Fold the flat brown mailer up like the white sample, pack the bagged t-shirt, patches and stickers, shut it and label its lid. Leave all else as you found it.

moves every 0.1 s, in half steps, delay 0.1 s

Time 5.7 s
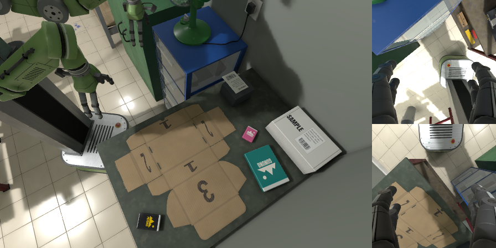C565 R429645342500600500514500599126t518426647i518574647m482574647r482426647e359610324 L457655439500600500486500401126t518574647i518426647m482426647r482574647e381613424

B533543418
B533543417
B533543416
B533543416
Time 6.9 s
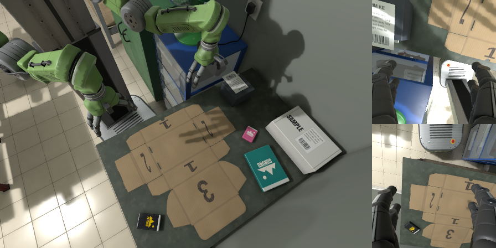C565 R443645322500600500575500566126t518426647i518574647m482574647r482426647e378610354 L527655377500600500425500434126t518574647i518426647m482426647r482574647e460613415

B518525452
B515522459
B513518466
B510514473
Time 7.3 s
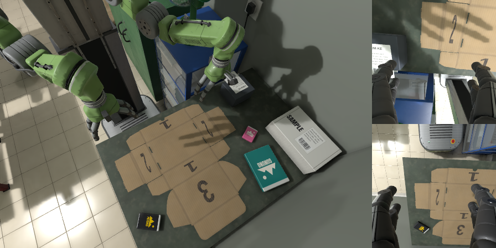C565 R444645317500600500584500555126t518426647i518574647m482574647r482426647e384610358 L535655360500600500416500445126t518574647i518426647m482426647r482574647e475613406

B507510481
B503506489
hold
hold
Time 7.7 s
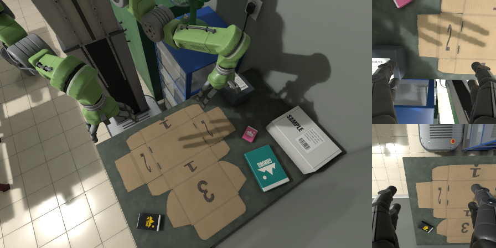C565 R444645315500600500586500551126t518426647i518574647m482574647r482426647e387610359 L537655353500600500414500449126t518574647i518426647m482426647r482574647e480613402

hold
hold
hold
hold
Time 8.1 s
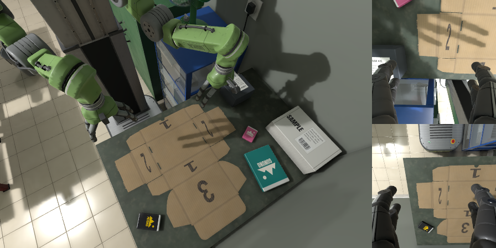C565 R443645315500600500586500551126t518426647i518574647m482574647r482426647e387610359 L536655354500600500414500449126t518574647i518426647m482426647r482574647e480613402

hold
hold
hold
R487502476489484506500t500504500i500496500m500496500r500504500 L497500497497510500500t500495500i500505500m500505500r500495500
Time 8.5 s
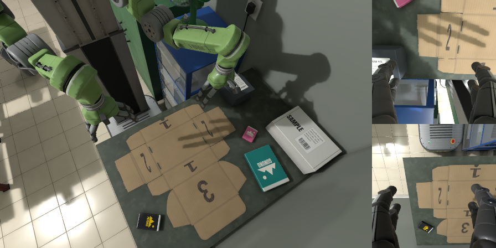C565 R443645315500600500586500551126t518426647i518574647m482574647r482426647e387610359 L537655354500600500414500449126t518574647i518426647m482426647r482574647e480613402

R478506452477470511500t500510500i500490500m500490500r500510500 L497504492497520500500t500490500i500510500m500510500r500490500
R478504441475464514500t500512500i500488500m500488500r500512500e504518496 L499506490496524499500t500488500i500512500m500512500r500488500e503502497
R479500436473462518500t500510500i500489500m500489500r500511500 L499508490496526499500t500490500i500511500m500511500r500489500
R476494419467452524500t500507500i500489500m500489500r500511500 L499510487494532500500t500493500i500511500m500511500r500489500
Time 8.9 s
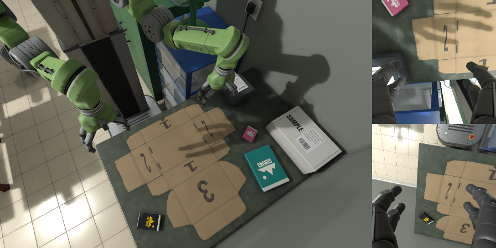C565 R439646304493599485573515567110t518437647i518563647m482563647r482437647e387612359 L537656352500600498408499462110t518563647i518437647m482437647r482563647e480614401

R473486405460442531500t500505500i500489500m500489500r500511500 L499512484493538499500t500495500i500511500m500511500r500489500
R478476395455438537500t500505500i500489500m500489500r500511500 L500514483493540496500t500495500i500511500m500511500r500489500
R483466395455440542500t500506500i500489500m500489500r500511500 L499514482493542496500t500494500i500511500m500511500r500489500
R490454400455442545500t500507500i500489500m500489500r500511500 L500512480493544496500t500493500i500511500m500511500r500489500
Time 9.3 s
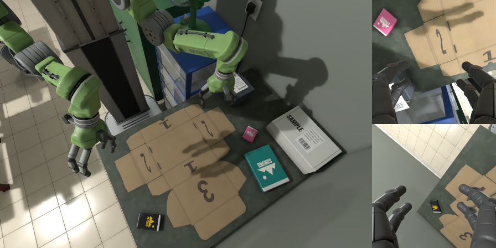C565 R434642282483587453532550580090t518444647i518550647m482550647r482450647e389615357 L537659348500600493401500489090t518556647i518450647m482450647r482550647e481617401

R497444404455442548500t500508500i500496500m500496500r500504500 L501512482493544496500t500492500i500504500m500504500r500496500
R506436412455446554500t500509500i500496500m500496500r500504500 L501512482493542496500t500491500i500505500m500505500r500495500
R513428419453450555500t500509500 L501512482492542494500t500491500
R520422429453454558500t500505499i500486498m500486498r500514498 L501512482493544493500t500495499i500514498m500514498r500486498
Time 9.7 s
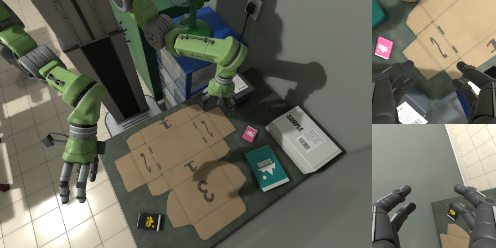C565 R435629261481560422477575562073t518454647i518543647m482543647r482457647e390618356 L537662343500599488402503522073t518546647i518457647m482457647r482543647e482621400

R526414438450456561500t500498500i500498500m500498500r500502500 L501512482493544493500t500502500i500501500m500501500r500499500
R536410451449460562500t500501500i500501500m500501500r500499500 L501510482492542491500t500499500
R543406461447464561500t500502500 L501510482493542490500
R550406476446466562500 L503510483493544490500
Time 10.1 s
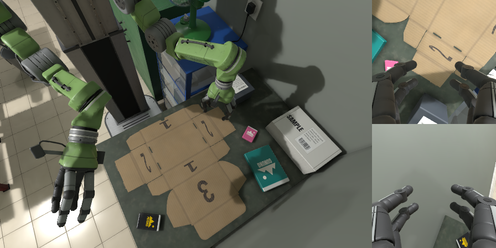C565 R441610247490521403430568522067t518456647i518539647m482539647r482461647e391620355 L538665339501598482415510552067t518543647i518461647m482461647r482539647e482624399

R557410489446470565500 L503510483493544490500
R565414503445474566500 L503510483494542489500
R573420514443474565500 L503508480493542487500
R582432529443474565500 L503508483493542487500
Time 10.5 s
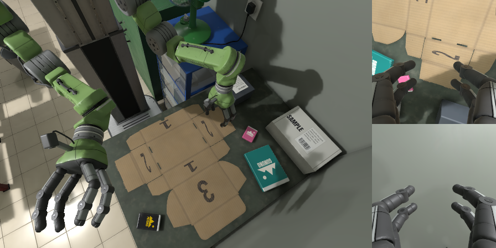C565 R455590245510483402405527486066t518459647i518541647m482541647r482459647e392621355 L539667335502597478437519575066t518541647i518459647m482459647r482541647e483627399

R586444538443476568500 L503508483494542486500
R592466547445476569500 L503508483494542486500
R596488551446476571500e503508494 L504506482494542486500
R597514553449478573500 L504506482494542483500
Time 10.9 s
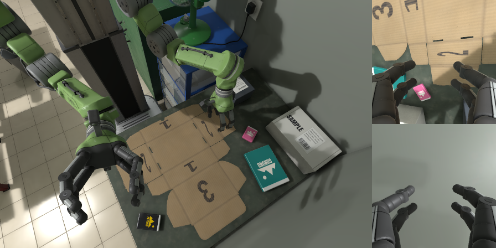C565 R476579254541459419410469470066t518459647i518541647m482541647r482459647e393623354 L540669330504596472466528590066t518541647i518459647m482459647r482541647e483629398

R593540551455480576500 L503508483494542483500
R586564547460482579500 L503506483496542482500
R576586540463484582500 L506504483496542482500
R558606530466484585500 L504504484496542482500
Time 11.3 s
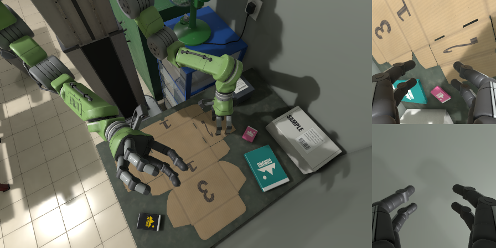C565 R496590264572469438447418479066t518459647i518541647m482541647r482459647e394625353 L542671326507594467500533594066t518541647i518459647m482459647r482541647e483632398

R542620523467486586500 L504504484496540482500
R523630514470488586500e503486494 L503504483497540480500
R506634509471488585500e504482493 L506504483497540480500
R487636507473486586500 L506504483496540479500
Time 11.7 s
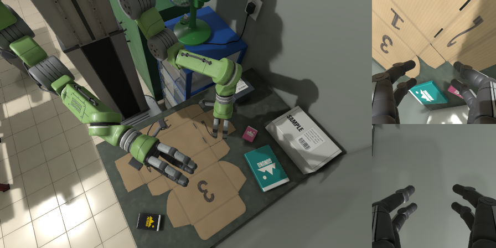C565 R505617268586507449508400500066t518459647i518541647m482541647r482459647e394624352 L543672322509592463533533589066t518541647i518459647m482459647r482541647e483633397

R473632504474484585500 L504504484497540477500
R456626504476480583500 L504502484499540476500
R445618504479476583500 L506500483499540476500
R434610507480474582500 L506502486497538477500
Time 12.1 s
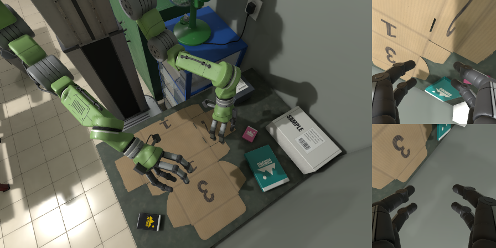C565 R498647269574549454563426523066t518459647i518541647m482541647r482459647e395622351 L545673318512590458563526574066t518541647i518459647m482459647r482541647e483634397

R428596507483472576500 L504502487497536477500
R434574507488474565500 L503502489500530480500
R443554505493478552500 L503498492500524483500
R448542507494478545500 L503498492500522486500
